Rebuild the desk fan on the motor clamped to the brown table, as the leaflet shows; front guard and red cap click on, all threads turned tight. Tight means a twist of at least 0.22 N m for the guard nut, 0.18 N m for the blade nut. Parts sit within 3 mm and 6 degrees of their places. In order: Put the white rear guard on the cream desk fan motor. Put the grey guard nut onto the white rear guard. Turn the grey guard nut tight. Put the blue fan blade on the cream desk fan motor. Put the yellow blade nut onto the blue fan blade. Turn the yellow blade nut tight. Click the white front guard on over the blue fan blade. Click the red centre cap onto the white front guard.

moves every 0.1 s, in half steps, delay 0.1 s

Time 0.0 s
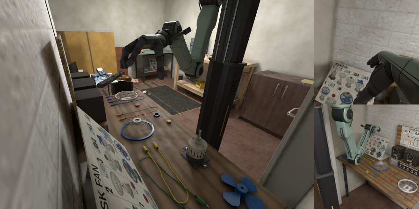C527 R489525371493579439423457453115t519487648i527625649m505626650r484626645e557548474

hold
R497504506t500503501i500496501m500496500r500496500
R492508515503502500500t500507501i500493501m500493500r500493500
R483516533504502501500t500510501i500491500m500490500r500490500
R474526552507504501500t500511500i500491500m500490500r500490500
R467536567510506501500t500510500i500490500m500489500r500490500
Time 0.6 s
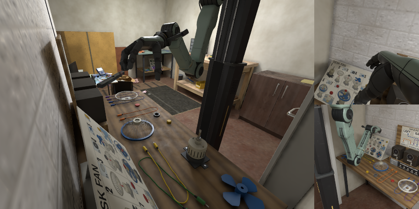C527 R486529378492581442422459453098t520498649i527614650m505615650r484615645e559548477

R464540575510508501500t500510500i500490500m500489500r500490500
R462542578511508499500t500510500i500489500m500489500r500489500
R460542580511508499500t500511500i500490500m500489500r500489500
R459544579513510501500t500511500i500489500m500489500r500489500
R462544578513510501500t500510500i500489500m500489500r500489500
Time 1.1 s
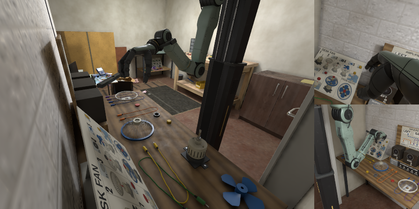C527 R475540400488587451419463455064t520514649i527597650m505597650r484598645e563550485

R460542580510512501500t500509500i500489500m500489500r500489500
R460542580510512501500t500509500i500489500m500489500r500489500
R460542580513512501500t500509500i500494500m500495500r500495500
R460544580513512501500t500509500i500494500m500495500r500495500
R460544577510512501500t500503499i500496499r500496500
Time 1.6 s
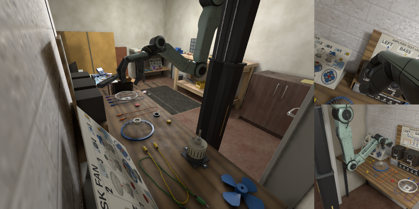C527 R463552423483591462414467460037t520528649i527583650m505584650r484585645e568550490

R460542577510514501500t501514496i500488497m500493498
R460542580511514502500t500501500i500499500m500498500
R460544580511514502500t500506499i500498500m500499500
R460544580511514502500t501513497i500494499m500496499
R460544580511514502500t500499500i500501500m500500501
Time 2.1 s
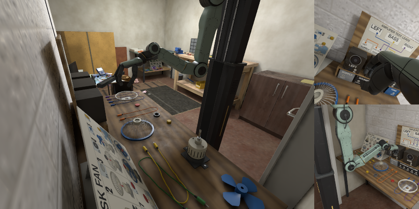C527 R452565445478594472410469468019t520539647i527575649m505579649r484581645e569550491

R460544580510514501500t499493502i500505501m500502501
R462542578509512502500t499489503
R460542577510512504500
R460542577510514504500
R460542580510514504500
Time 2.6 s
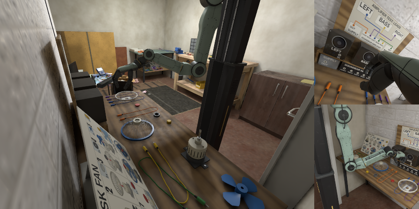C527 R440578470473595484407470477030t519532649i527580650m505581650r484581645e566550491

R460544580512512505500
R459544579512512505500
R459542579512512505500
R460542580512510505500
R462542578509510505500
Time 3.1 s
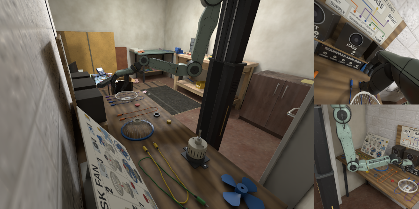C527 R428590493468595496407468484030t519532649i527580650m505581650r484581645e560550493

R463540574509508505500
R465536566510506504500
R473528551509506505500
R480518534
R491510516504502501500
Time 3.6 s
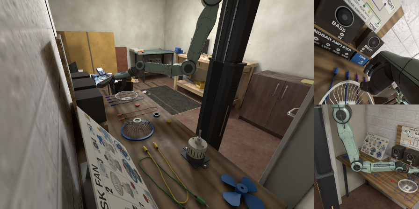C527 R421598507465594502407466486030t519532649i527580650m505581650r484581645e552548496

hold
R500500500
hold
hold
R499502501499500499500
R496504502500500494500
